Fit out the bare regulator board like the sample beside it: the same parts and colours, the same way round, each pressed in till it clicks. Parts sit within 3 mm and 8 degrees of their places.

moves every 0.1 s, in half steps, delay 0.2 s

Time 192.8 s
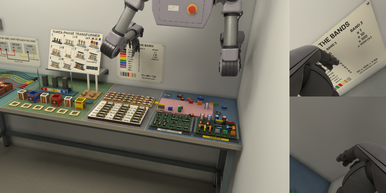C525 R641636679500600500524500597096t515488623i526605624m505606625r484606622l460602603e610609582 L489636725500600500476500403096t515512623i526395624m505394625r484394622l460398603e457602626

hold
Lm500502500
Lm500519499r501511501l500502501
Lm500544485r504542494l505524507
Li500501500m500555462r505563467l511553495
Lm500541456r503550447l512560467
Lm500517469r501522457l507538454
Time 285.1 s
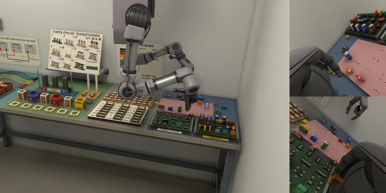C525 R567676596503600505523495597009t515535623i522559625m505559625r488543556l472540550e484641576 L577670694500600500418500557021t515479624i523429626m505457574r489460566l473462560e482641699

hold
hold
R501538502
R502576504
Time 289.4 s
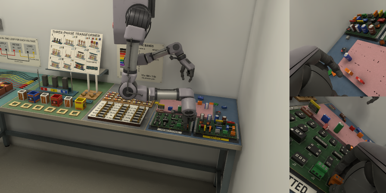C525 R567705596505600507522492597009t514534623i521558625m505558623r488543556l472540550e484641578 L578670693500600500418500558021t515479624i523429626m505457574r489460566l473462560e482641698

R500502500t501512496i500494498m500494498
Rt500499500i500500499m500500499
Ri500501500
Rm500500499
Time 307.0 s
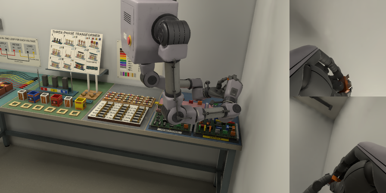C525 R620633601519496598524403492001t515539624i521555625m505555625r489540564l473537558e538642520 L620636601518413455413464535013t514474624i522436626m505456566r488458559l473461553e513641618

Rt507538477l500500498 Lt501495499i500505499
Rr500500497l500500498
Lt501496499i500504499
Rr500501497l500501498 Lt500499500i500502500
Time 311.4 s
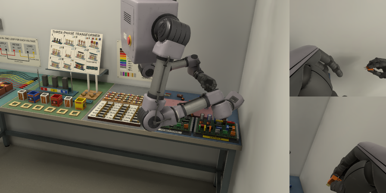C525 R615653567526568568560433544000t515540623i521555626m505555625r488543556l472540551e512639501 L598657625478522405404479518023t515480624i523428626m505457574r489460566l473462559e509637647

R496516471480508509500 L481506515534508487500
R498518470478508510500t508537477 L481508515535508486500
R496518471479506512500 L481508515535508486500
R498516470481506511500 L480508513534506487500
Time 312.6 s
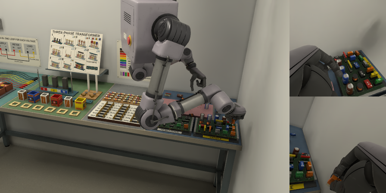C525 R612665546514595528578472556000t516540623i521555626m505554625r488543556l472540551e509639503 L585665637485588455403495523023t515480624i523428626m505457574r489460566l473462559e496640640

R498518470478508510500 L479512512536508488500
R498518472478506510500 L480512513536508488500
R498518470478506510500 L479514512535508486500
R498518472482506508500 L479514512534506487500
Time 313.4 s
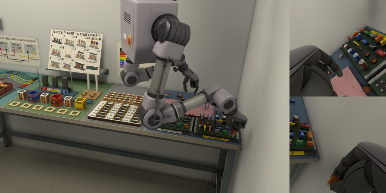C525 R611672534503600501585497553000t515540623i521555626m505554625r488543556l472540551e512640508 L577670643500600500405500531023t515480624i523428626m505457574r489460566l473462559e485641620

hold
B497504502
R500500500 B493512506
B487520510
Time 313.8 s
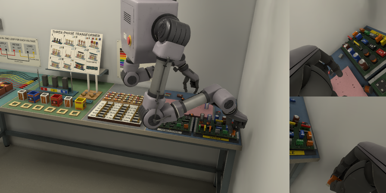C525 R611672534502600501585497553000t515540623i521555626m505554625r488543556l472540551e512640508 L577670643500600500405500531023t515480624i523428626m505457574r489460566l473462559e485641620

B482528513
B478535517
B473541521
B470546523
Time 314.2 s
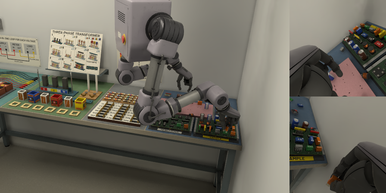C525 R603672544502600501583497556000t515540623i521555626m505554625r488543556l472540551e507640514 L566670653500600500404500528023t515480624i523428626m505457574r489460566l473462559e477641625

B466551525
B464554527
B462557529
B462557529
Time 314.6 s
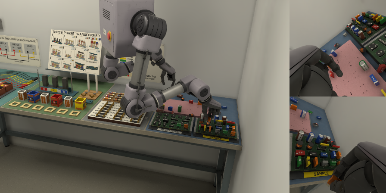C525 R586672567502600501579497562000t515540623i521555626m505554625r488543556l472540551e492640529 L541670672500600500402500521023t515480624i523428626m505457574r489460566l473462559e455641638

B462557529
B462557529
B464555528
B466551526
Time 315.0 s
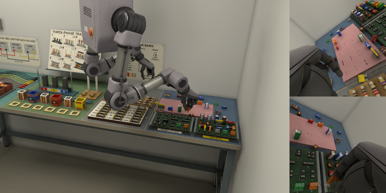C525 R561672592502600501573497568000t515540623i521555626m505554625r488543556l472540551e472640547 L507670694500600500401500512023t515480624i523428626m505457574r489460566l473462559e425641652

B469547523
B473541520
B477535518
B481529515
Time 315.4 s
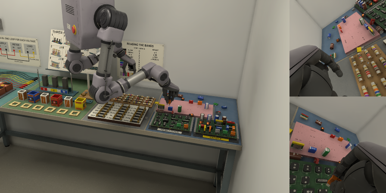C525 R538672613502600502568498574000t515540623i521555626m505554625r488543556l472540551e452640561 L477670710500600500400500505023t515480624i523428626m505457574r489460566l473462559e397641662

B486521511
B492513506
B497506502
hold
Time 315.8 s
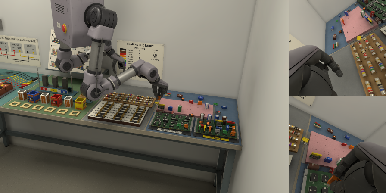C525 R525672623502600502565497576000t515540623i521555626m505554625r488543556l472540551e440640568 L460670717500600500400500501023t515480624i523428626m505457574r489460566l473462559e380641666

hold
hold
hold
hold
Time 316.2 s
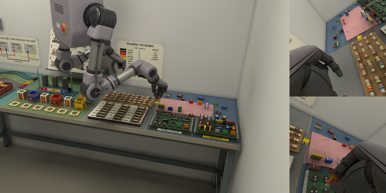C525 R525672623502600502565497576000t515540623i521555626m505554625r488543556l472540551e439640569 L460670717500600500400500500023t515480624i523428626m505457574r489460566l473462559e379641667

R505508491502514499500
R510518483504528498500
R513522479503534497500
R513520479503536497500
R513520479503536497500
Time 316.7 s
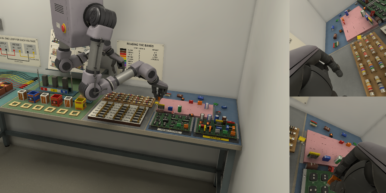C525 R526674621502600503572496569000t515540623i521555626m505554625r488543556l472540551e437640568 L460670717500600500400500500023t515480624i523428626m505457574r489460566l473462559e379641667

R513522479503536497500t506537479i498474485
R511522480503534497500
R513520481503534497500
R513520481501534497500
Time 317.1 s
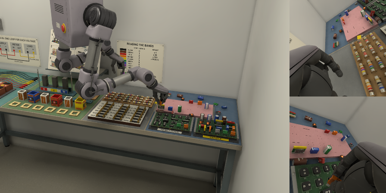C525 R529678617506600504588493548000t515539623i521555625m505554625r488543556l472540551e433639569 L460670717500600500400500500023t515480624i523428626m505457574r489460566l473462559e379641667

R513522481501536497500
R513522479503536497500
R513520479503536497500
R513520479503534497500
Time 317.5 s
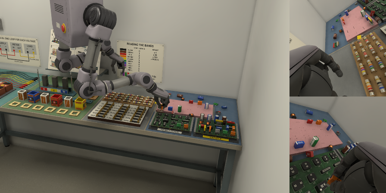C525 R532683613508600504597491523000t515539623i521554625m505554625r488543556l472540551e431638571 L460670717500600500400500500023t515480624i523428626m505457574r489460566l473462559e379641667

R513520481503534497500
R513522479504534498500
R511526480504534498500
R508536488501524497500
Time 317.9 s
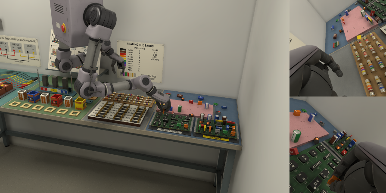C525 R534687609511599504599489501000t515539623i521554625m505554625r488543556l472540551e431639571 L460670717500600500400500500023t515480624i523428626m505457574r489460566l473462559e379641667

R504544494499514498500
R503532497500506500500
hold
R500500500
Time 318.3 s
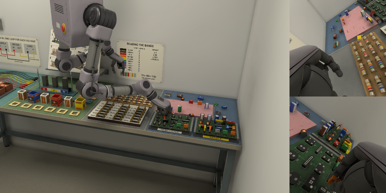C525 R537695605514599503597487479000t515539623i521554625m505554625r488543556l472540551e434639572 L460670718500600500400500500023t515480624i523428626m505457574r489460566l473462559e379641667

hold
R498502501
R500508500
R501514502
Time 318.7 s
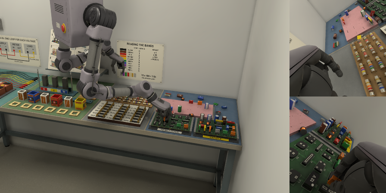C525 R537696605514599503597487478000t515539623i521554625m505554625r488543556l472540551e434639572 L460670717500600500400500500023t515480624i523428626m505457574r489460566l473462559e379641667

R501514502
R500510500
R497512499
R497512499
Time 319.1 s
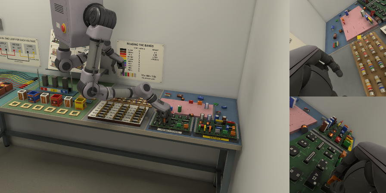C525 R537699605514599503597488478000t515539623i521554625m505554625r488543556l472540551e435640572 L460670718500600500400500500023t515480624i523428626m505457574r489460566l473462559e379641667

R496510500
hold
hold
R495512498t507539477i498473485
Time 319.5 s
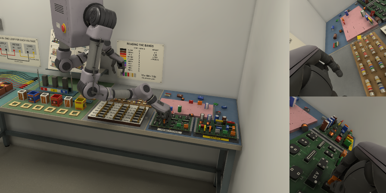C525 R537700605514599503597487479000t515539624i521554625m505554625r488543556l472540551e435640572 L460670717500600500400500500023t515480624i523428626m505457574r489460566l473462559e379641667

R493518499t507540476m500480488
R490520498
R488522499
R486528498
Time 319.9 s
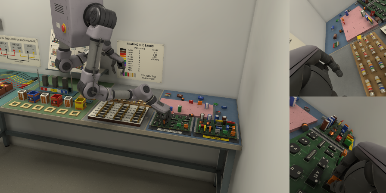C525 R537701605514599503597487479000t515539623i521554625m505554625r488543556l472540551e435640572 L460670717500600500400500500023t515480624i523428626m505457574r489460566l473462559e379641667

R486532498t507542473i498476488m500479487
R483536497
R480534496
hold
